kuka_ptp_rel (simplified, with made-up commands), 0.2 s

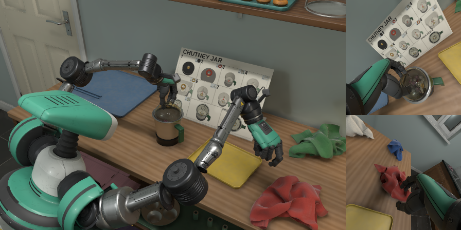R joints 158 42 -115 64 76 -113 93, 642 -429 150, 0 0 -100, 4 -100 0, 39, tips 15 20 124, 24 74 125, 7 74 126, -10 40 66, -22 39 59. L joints 158 13 -92 79 92 -101 80, 581 -12 179, -4 1 -100, -95 -30 3, 36, tips 17 -19 125, 24 -71 125, 6 -69 124, -10 -43 56, -22 -42 51. Torso joints 36. Base. Camera -91 -828 878, 53 62 -58, 76 -65 0

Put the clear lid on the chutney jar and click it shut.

R: PTP_REL {A1 0.08, A2 0.10, A3 0.01, A4 0.12, A5 -0.01, A6 -0.03, A7 0.02}
L: PTP_REL {A1 0.06, A2 -0.02, A3 0.02, A4 0.03, A5 0.03, A6 -0.04, A7 0.05}
L: GRIP(41.1)
L: SET_thumb({thumb_x -0.1, thumb_y 4.2, thumb_z 0.1})
L: SET_index({index_x -0.1, index_y -3.3, index_z -0.1})
L: SET_middle({middle_x 0.0, middle_y -4.3, middle_z 0.5})
